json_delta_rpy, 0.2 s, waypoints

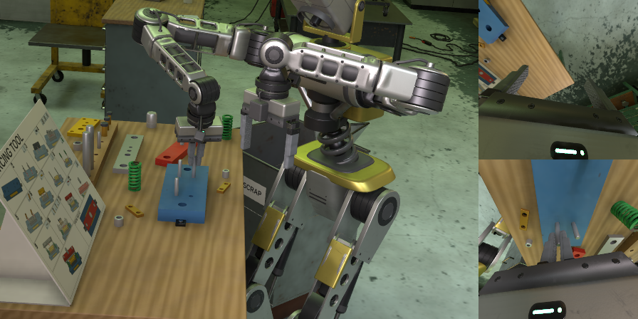R 301 -181 80, -12 -22 -97, 88 -48 1, 9. L 446 195 265, 0 0 -100, 0 100 0, 110. Base. Camera 1494 1148 833, -66 -65 -38, -72 69 7

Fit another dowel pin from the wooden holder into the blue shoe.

{"right": {"position": {"x": -0.1, "y": -0.5, "z": -12.3}, "rotation": {"roll": 0.2, "pitch": 0.0, "yaw": 0.0}, "grip": 0.00}, "left": {"position": {"x": 0.3, "y": -0.1, "z": -0.2}}}
